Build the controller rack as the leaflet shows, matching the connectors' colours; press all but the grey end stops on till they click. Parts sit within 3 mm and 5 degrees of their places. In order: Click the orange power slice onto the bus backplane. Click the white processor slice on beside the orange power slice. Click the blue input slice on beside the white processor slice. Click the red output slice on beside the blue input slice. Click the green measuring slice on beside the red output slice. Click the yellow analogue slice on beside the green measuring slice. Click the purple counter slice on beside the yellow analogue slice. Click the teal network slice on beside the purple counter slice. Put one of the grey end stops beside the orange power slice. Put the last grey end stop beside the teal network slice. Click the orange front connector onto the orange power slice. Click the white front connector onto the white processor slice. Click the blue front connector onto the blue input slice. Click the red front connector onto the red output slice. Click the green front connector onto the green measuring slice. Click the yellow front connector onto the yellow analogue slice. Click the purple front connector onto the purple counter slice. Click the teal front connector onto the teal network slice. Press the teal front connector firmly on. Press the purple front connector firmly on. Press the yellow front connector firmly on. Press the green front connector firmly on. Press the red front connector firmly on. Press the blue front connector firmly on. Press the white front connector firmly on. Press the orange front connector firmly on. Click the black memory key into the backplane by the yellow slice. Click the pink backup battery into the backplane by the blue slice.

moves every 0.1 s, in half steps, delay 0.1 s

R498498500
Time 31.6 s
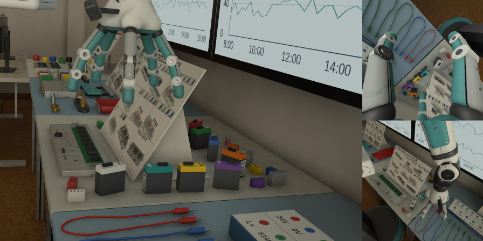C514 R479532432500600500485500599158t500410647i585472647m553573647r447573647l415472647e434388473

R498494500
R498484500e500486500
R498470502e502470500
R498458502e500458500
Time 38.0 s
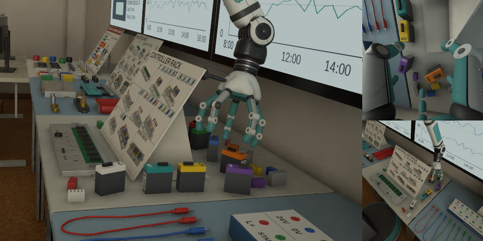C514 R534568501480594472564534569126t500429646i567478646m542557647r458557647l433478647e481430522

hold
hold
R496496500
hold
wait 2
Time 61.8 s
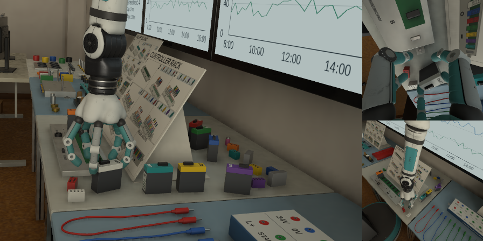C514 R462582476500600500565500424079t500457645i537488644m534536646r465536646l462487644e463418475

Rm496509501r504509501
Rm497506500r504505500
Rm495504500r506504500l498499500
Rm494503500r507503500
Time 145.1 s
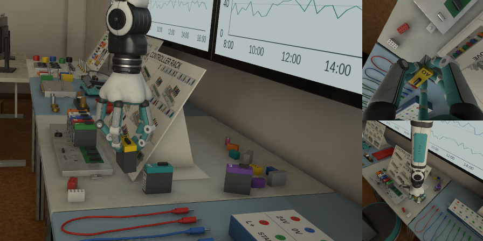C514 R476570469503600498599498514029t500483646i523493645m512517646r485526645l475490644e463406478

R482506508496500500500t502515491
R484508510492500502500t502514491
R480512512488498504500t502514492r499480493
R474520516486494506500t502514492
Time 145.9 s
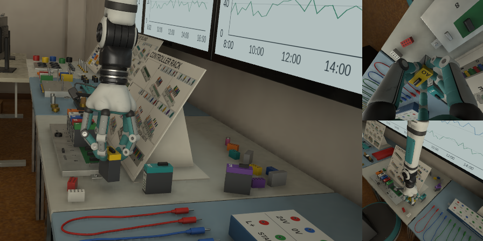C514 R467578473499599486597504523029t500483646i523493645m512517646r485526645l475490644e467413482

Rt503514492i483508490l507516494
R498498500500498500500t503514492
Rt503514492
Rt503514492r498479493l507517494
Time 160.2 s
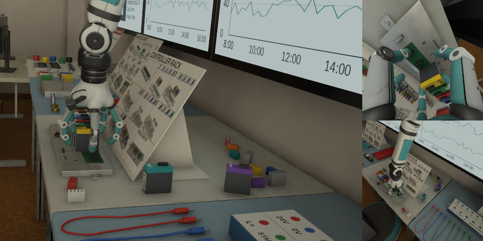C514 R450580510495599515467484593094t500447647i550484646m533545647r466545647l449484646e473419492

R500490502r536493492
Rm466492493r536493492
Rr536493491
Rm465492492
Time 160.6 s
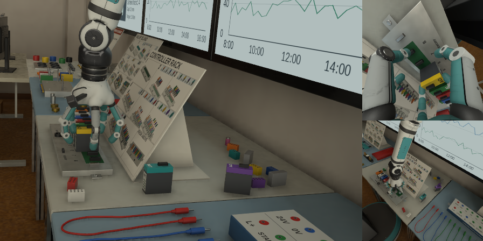C514 R451579511495599513467486593093t500447647i550484646m534544647r467543647l449484646e474418494

Rr537494490
Rm464492491
Rt500498500i502499500m465493491r536495490l498499500
R498498496t500497500i503499501m465494491r536496491l497499501
R500502494t500498500m465494490r536496490l498499500
R500502492t500496500i504499500m467496491r534498491l496498500
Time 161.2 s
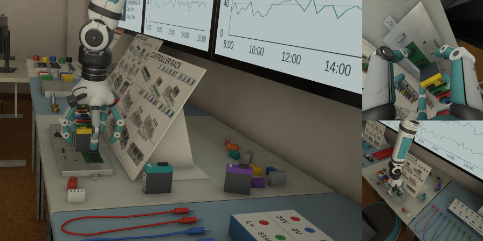C514 R451579510495599513466486593095t500445647i551483646m534545648r467544647l448483646e474418494

R500500490t500498500i502499500m465494491r535496490l498499500
R500500490t500495500i504498500m467496492r533498492l496498500
R500500490t500498500i502499500m467493492r533495491l498500500
R502500490t500495500i505499500m469495493r531497493l496499500
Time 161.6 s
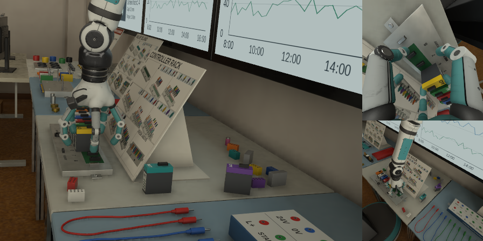C514 R451580509495599513467486593102t500442647i555482647m534550647r466550647l445482647e473418492

R502498490t500498500i502500500m469492493r532494493l498500500
R502498490t500495500i505499500m471494494r530496494l495498500
R502498490t500499500i502499500m471492494r530493494l498499500
R502498488t500496500i505498500m472494495r528495495l495498500
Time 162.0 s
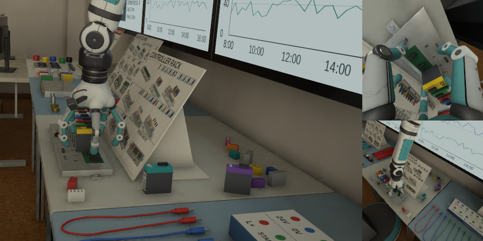C514 R451580508495599513467486593110t500438647i558481647m534554646r466554646l442481647e473419491

R504498488t500499500i502499500m472491495r529493495l498499500
R504498486t500495500i504499500m473493497r528495497l495499500
R504498486t500493500i506498500m478493499r523495499l493498500
Rt500493500i506498500m480492499r522494499
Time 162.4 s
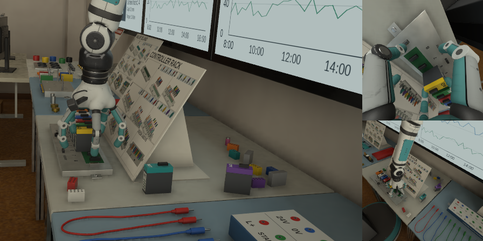C514 R452580507495599513467486593118t500435647i562480647m534559646r466559646l438480647e472419490

Rm481490500r521492499
Rm482489500r520491500
Rm483488500r518490500
Rm484488500r517490500
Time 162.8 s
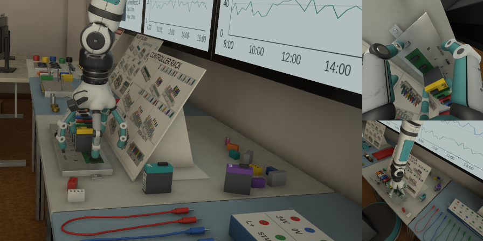C514 R452580506495599513467486593127t500428647i568478647m534562647r466562647l432478647e472418489

Rm485487500r516489500
Rm486487500r515489500
Rm487487500r514488500
Rm489487500r513488500
Rm490487500r512488500
Rm491487500r511488500
Rm492488500r510488500
R500498494500500500500m493489500r509488500
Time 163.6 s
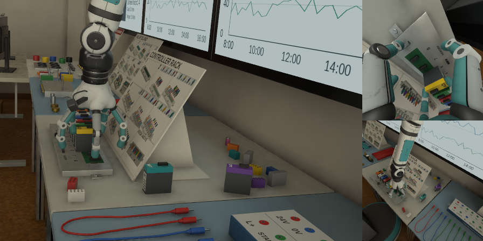C514 R452580506495599514467485593123t500428647i568478647m535558647r465561647l432478647e472418489

Rm493492500r508488500
Rm495494501r507489501
Rm496495501r508491501
Rm498496501r506492501
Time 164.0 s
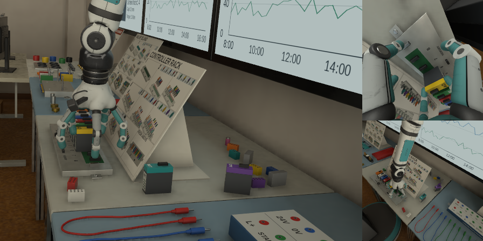C514 R452580506495599514467485593120t500428647i568478647m535555647r465557647l432478647e472418489

R500500498m499496500r504493500
Rm501497500r503494500
Rm501498500r501496500
Rm502499500r500497500
Rt500498500i503499500m504503500r497500500l498499500
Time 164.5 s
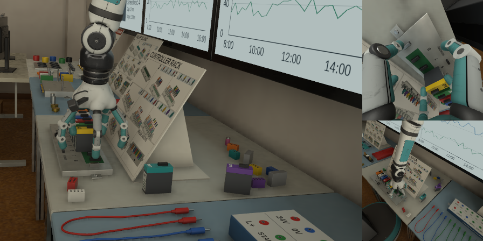C514 R452580506495599514467485593118t500428647i568478647m537553648r465553647l432478647e472418489

Rm505506499r496502500
Rm505507499r494505500
R498498500r494506499
hold
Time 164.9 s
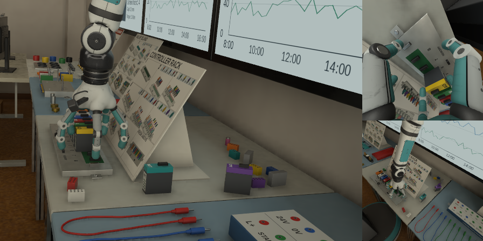C514 R452580505495599514467485593126t500426647i570477647m542558647r460555647l430477647e472418489

Rr498503500
Rr499502500
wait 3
R498482500
R500464498t500502500i499500500m499499500r500499500l501500500
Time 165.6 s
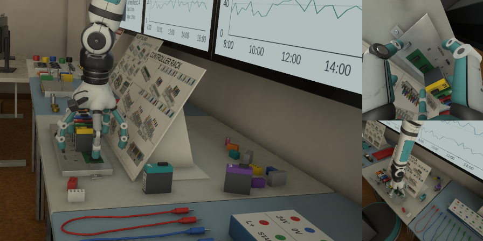C514 R452580505495599514467485593131t500426647i570477647m543559647r457560647l430477647e472418489

R508454486498502500500
R516452472496504500500t500507501i492503501m495492501r505493501l509503501
R529456458490508500500t500501500i500500499m499499500r501500500l501500500
R537464448486510500500i498501500m499498500r501499500l502501500
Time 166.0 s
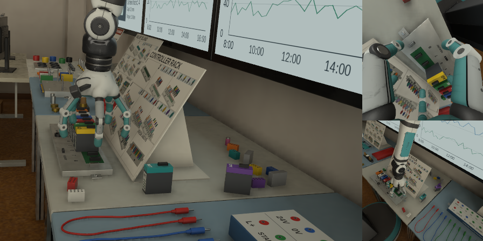C514 R455571502495599512468487594127t500429647i569478647m542558647r457558647l432478647e470408488

R541474447488510500500t500507500i490503500m493491500r506491500l510503500
R541478445490512500500t500499500i500500499m501501500r500500499l499500500
R551476433492516500500i502499500
R563474421494518498500
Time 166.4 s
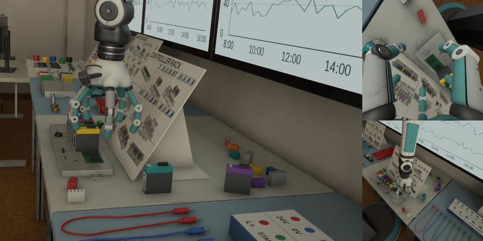C514 R464565490496600504477495597114t500434647i562480647m537551647r462552647l439480647e467401487

R575474413496518496500i503499500m502503499r498503500
R583476413498518496500
R593484429500514498500l499500499
R599496451498512498500
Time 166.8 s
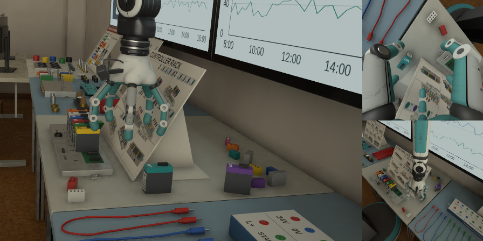C514 R480560472498600501490499600125t500429647i567478647m541557647r458557647l433478647e463398483

R610506475498512498500
R620514492498512498500
R622520504498510498500
R620522510498510498500
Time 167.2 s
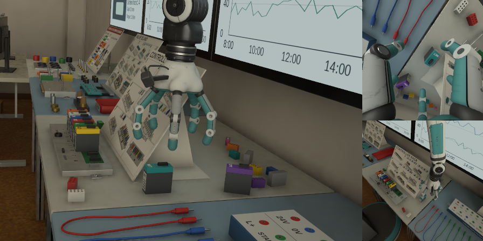C514 R505561465499600501500499600126t500429647i567478647m541557646r458557647l433478646e467406486

R616524511500510498500
R606528511500508498500
R582528509500506498500
R556528507500506498500
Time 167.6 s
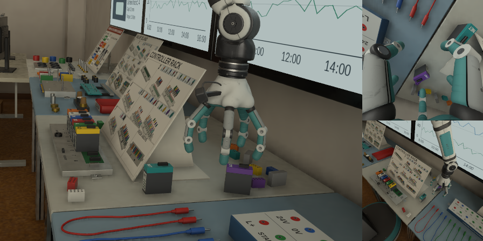C514 R530567467499600500507500600126t500429647i567478647m541557646r458557647l433478646e474424492

R532524504
R516518502
R506508502
hold
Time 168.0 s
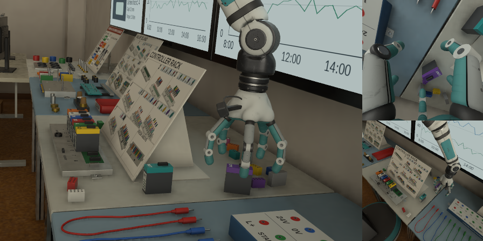C514 R539573468499600501509500600126t500429647i567478647m541557646r458557647l433478646e475436494

hold
R498498500
hold
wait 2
R496512500
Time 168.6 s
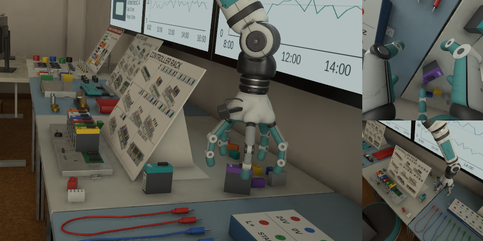C514 R540573468500600500509500600126t500429647i567478647m541557646r458557647l433478646e474437494

R494526500t500502499i499500500m499499500r501499500l502500500
R494532502t500503500i497501501m497496501r502497501l505501501
R498526500t500507500i491503501m494491501r506492501l510503501
R498518500t500502500i498501500m499498500r501498500l502501500
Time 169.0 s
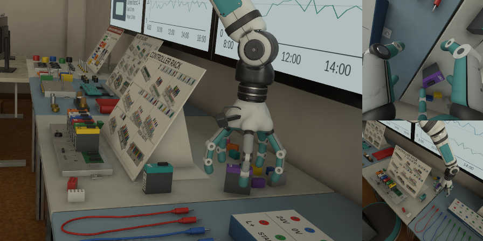C514 R539578468499600501509500600123t500430647i567478647m541556646r459557647l434478646e474442494

R496510502t500502500i497501500m498497500r502497500l504501500
Rt500508499i490503499m493491499r506491499l511504499
Rt500499500i501500500m501502500r499501500l498499500
Rt500498500i501500500m500501500r499501500l499500500
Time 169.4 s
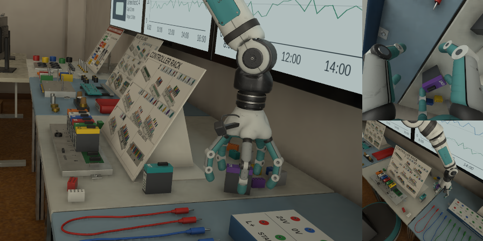C514 R539582468500600501509500600111t500435647i561480647m537550647r463551647l441481647e473446495

Rt500499500i502500500m501503500r499504500l499500500
R498498500t500506500i495501500l504501500
Rt500510500i491503500m501500500r500501500
Rt500506500i491503500l505502500
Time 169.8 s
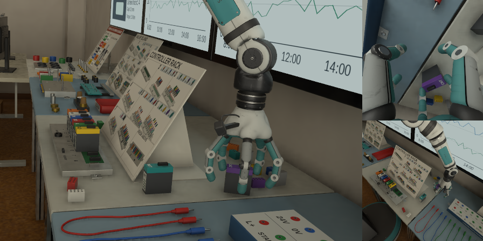C514 R539581468500600500509500600111t500436647i560481647m537551647r462552647l442481647e473446495

Rt500504500i496501500l504502500
Rt500504500i497501500l504502500
Ri495502499m496495500r503495500l505502500
Rt500501500i499500500m499500500r500500499l501500500
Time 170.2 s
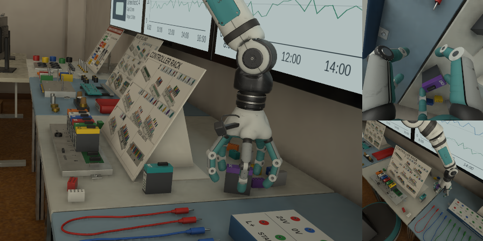C514 R539582468500600500509500600107t500444647i552483647m538551647r462553647l447483647e473446495

Rt500501500m497497500r501498500l501500500
Ri501499500m500501500r502497500
Rr504495500
Rr500501500
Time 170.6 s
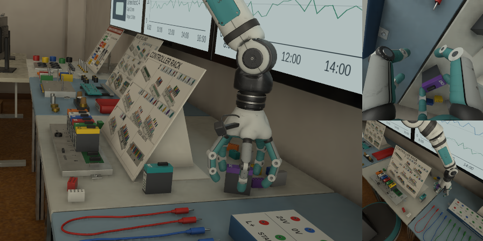C514 R539582468500600500509500600102t500446647i551483647m536549647r463551647l449484647e473446495

Rt500506499i491503498m494492499r505494499l509503498
Rt500513498i482506496m488485498r510487498l518506496
Rt500515497i479507495m485481496r514482497l522507495
R498496502t500495501i508498501m496499500r505498500l493498501
